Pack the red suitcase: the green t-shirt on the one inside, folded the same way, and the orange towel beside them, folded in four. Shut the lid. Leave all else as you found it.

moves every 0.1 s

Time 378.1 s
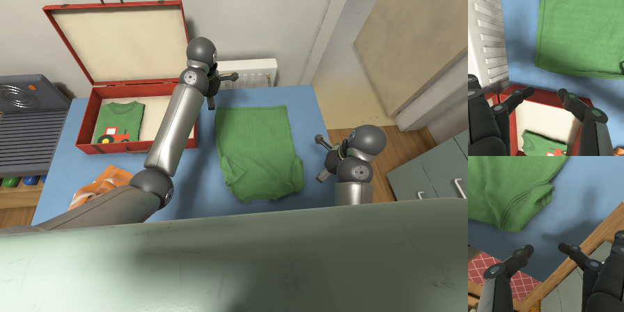C564 R580661313499600508569495572040t500470645i523603629m500528647r477601631e567632224 L485647377501597522508522403038t500528645i523397629m500473647r477398629e457616281 E495564

R473489504500504502500 L499507503498501497500
R471491505500504501500 L499508503498501497500
R468494504500504501500 L500508502498500497500
R467497504500505501500 L500508502498500497500
R465499505500505501500 L500508503498500496500
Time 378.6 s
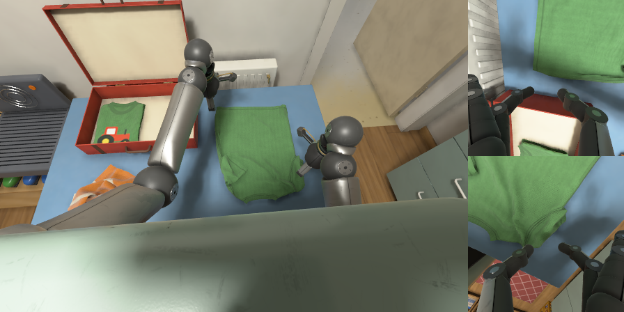C564 R566658315498600508574497567040t500470645i523603629m500528647r477601631e571632227 L485651379506598519509518402038t500528645i523397629m500473647r477398629e460614282 E495564

R463500505501504501500 L499509503497501496500
R462500505501504501500 L499510503497501497500
R461500506500505502500 L500509503498501497500
R462500505500505502500 L500509502498500497500
R460500505501504501500 L499510502498500497500
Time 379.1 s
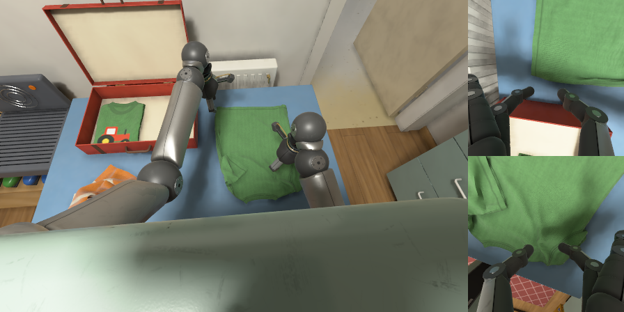C564 R544658319496600508580498560040t500470645i523603629m500528647r477601631e572633234 L485657381513598513508512401038t500528645i523397629m500473647r477398629e463612284 E495564

R462500504501504501500 L499510502498500498500
R463500504500504501500 L500509502498500498500
R464501503500504501500 L501509501498500498500
R465501502501504501500 L500510501498500498500
R468502502501504501500 L500509502498500498500
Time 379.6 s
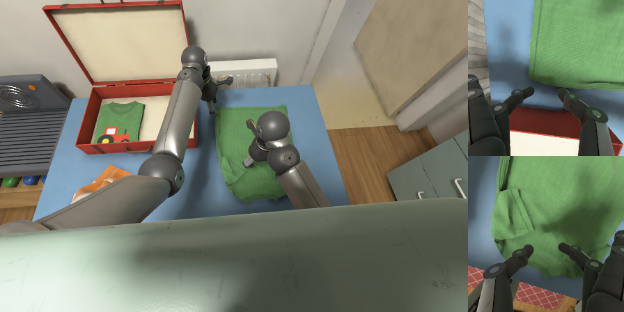C564 R524659321497599510585498553040t500470645i523603629m500528647r477601631e571633244 L486663382517598509509507401038t500528645i523397629m500473647r477398629e464609287 E495564

R470505501501504501500 L500508501
R472508501502503501500 L500508500499500499500
R475510501502502501500 L500507500498500499500
R478511500501502501500 L500506501
R479511500501502501500 L500506500499500499500
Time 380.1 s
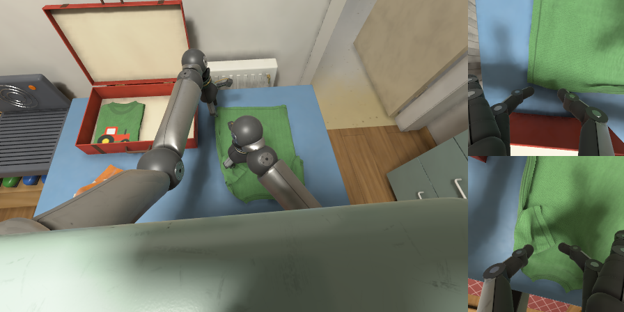C564 R510664322496599512587498548040t500470645i523603629m500528647r477601631e568633249 L486668383519598506509504400038t500528645i523397629m500473647r477398629e464607290 E495564

R481510500501502501500 L500506500499500498500
R485509500501502501500 L500504500
R491505500
hold
R500499499501500500500
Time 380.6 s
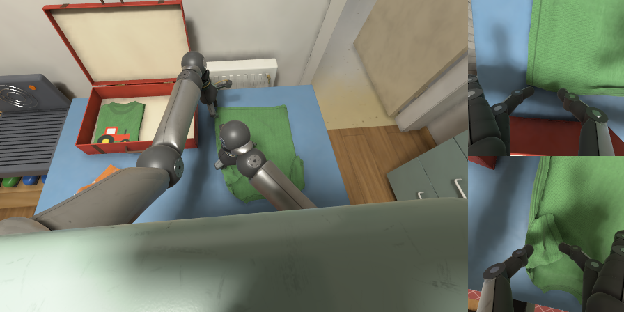C564 R503668322496599513589498546040t500470645i523603629m500528647r477601631e566633251 L486670383521598505509503400038t500528645i523397629m500473647r477398629e464606290 E495564

hold
L500499499
L500500499
R500502499 L501502499
R500506498 L501505499
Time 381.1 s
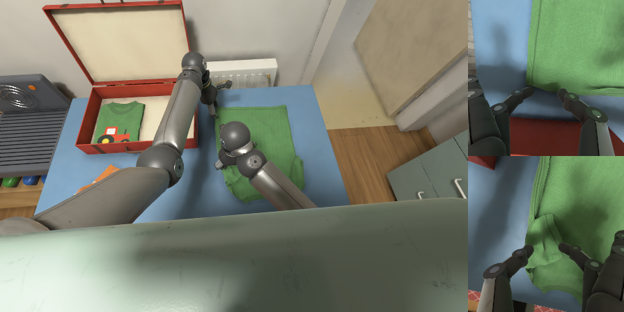C564 R503668322496599514589497546040t500470645i523603629m500528647r477601631e566633251 L486670383521598505509503400038t500528645i523397629m500473647r477398629e464606291 E495564

R501509498 L502508500
R502510499 L502509500
R502511499 L503510499
R501511498 L503510499
R500509498 L502508500
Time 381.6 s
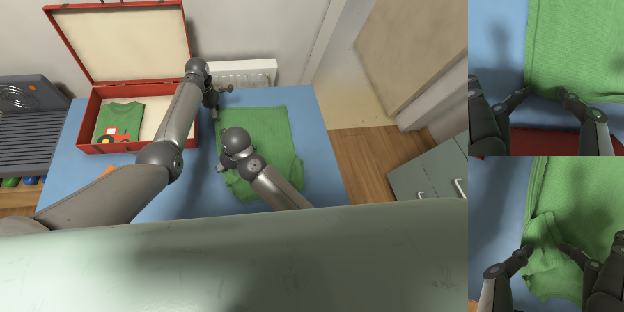C564 R504674322496599514589498546040t500470645i523603629m500528647r477601631e567633249 L487675384521598504509503400038t500528645i523397629m500473647r477398629e464604292 E495564

R500507498 L501506500
R500504499 L501503499
hold
hold
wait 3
R501500500
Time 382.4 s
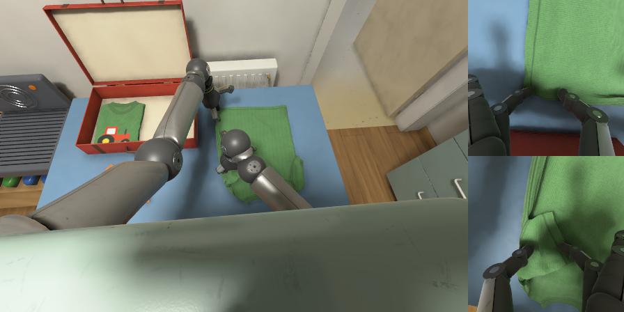C564 R504676322496599514589498546040t500470645i523603629m500528647r477601631e567633249 L488677385521598504509503400038t500529645i523397629m500473647r477398629e464603294 E495564

hold
R500500500
Rt500501500
hold
Rt500504500m500497500r500502498 Lt500497500m500504500
Rt500505500m500495500 Lt500495500m500505500
Rt500505500 Lm500505500
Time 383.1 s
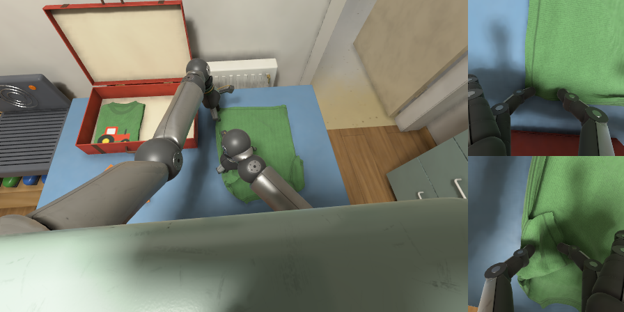C564 R504676322496599514589498546034t500473645i523603629m500525647r477601631e567633249 L488677385521598504509503400034t500528645i523397629m500476647r477398629e464603294 E495564

Rt500505500m500495500r500502498 Lm500505500
Rt500505500m500495500 Lt500495500m500505500
Rt500505500m500495500 Lm500505500
Rt500505500m500495500 Lt500495500m500505500
Rt500505500m500495500 Lt500495500m500505500
